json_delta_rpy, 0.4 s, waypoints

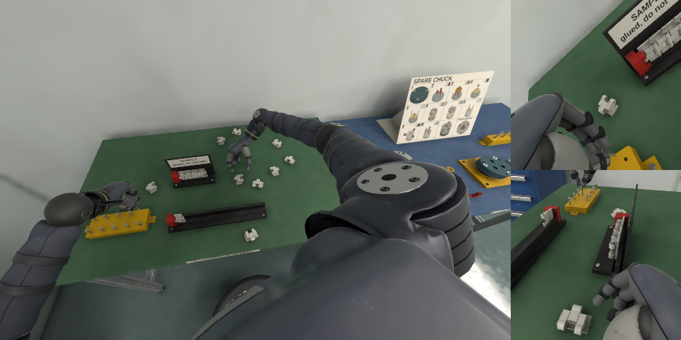R 505 -283 35, -49 32 -81, 54 84 1, 28, tips 15 17 124, 15 77 125, 6 43 74, -10 40 66, -21 39 60. L 569 93 91, 3 3 -100, -87 49 -2, 0, tips 15 -38 124, 24 -54 125, 6 -52 126, -10 -41 60, -22 -40 55. Base. Head -39 54. Camera 107 -46 650, 46 -37 -81, -63 -78 0

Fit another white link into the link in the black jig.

{"right": {"position": {"x": -9.7, "y": 8.1, "z": -18.3}, "rotation": {"roll": -0.1, "pitch": 0.1, "yaw": -0.5}, "grip": 0.19, "thumb": {"thumb_x": 0.1, "thumb_y": 6.8, "thumb_z": 0.0}, "index": {"index_x": 0.2, "index_y": -9.9, "index_z": 0.1}, "middle": {"middle_x": -0.1, "middle_y": -0.1, "middle_z": 0.0}, "ring": {"ring_x": 0.0, "ring_y": 0.0, "ring_z": -0.3}, "little": {"little_x": -0.6, "little_y": -0.2, "little_z": -0.7}}, "left": {"grip": 0.01, "thumb": {"thumb_x": 0.4, "thumb_y": -5.3, "thumb_z": -1.7}, "index": {"index_x": -0.8, "index_y": 3.6, "index_z": -1.0}, "middle": {"middle_x": -0.3, "middle_y": 1.4, "middle_z": -0.3}, "ring": {"ring_x": -0.1, "ring_y": 0.1, "ring_z": 0.3}, "little": {"little_x": 1.2, "little_y": -0.1, "little_z": 0.5}}, "head": {"pan": 0.1, "tilt": 0.0}}
